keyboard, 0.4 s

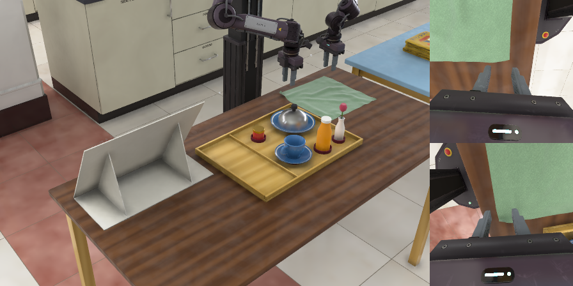R 306 1005 1969, 0 100 0, 54 0 -84, 39. L 506 1005 2109, 1 100 0, -54 0 84, 39. Base. Camera 1062, 0 56 83, 100 1 0

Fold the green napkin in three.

R> a10 f32 s7 k1 q3 l1 L> a21 f31 s12 k1 q4 l1
